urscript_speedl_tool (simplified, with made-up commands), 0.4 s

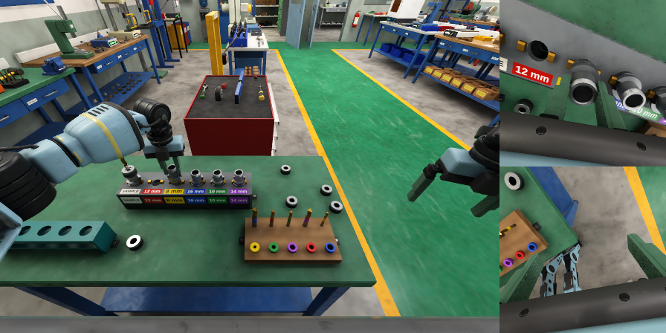R 424 343 263, 0 100 1, 94 0 -33, 110. L -262 454 485, -1 100 0, 99 1 15, 31. Base. Head 0 42. Camera 600, 0 67 74, 100 0 0

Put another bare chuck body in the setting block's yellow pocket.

right: speedl(in_tool([0.000, 0.000, 0.000, 0.00, 0.00, 0.00]), a=5)
right: rq_move(0)
left: speedl(in_tool([0.000, -0.001, 0.020, 0.00, 0.00, 0.00]), a=5)
left: rq_move(202)
set_base([0.000, 0.000, 0.000])
set_head([0.00, 0.00])
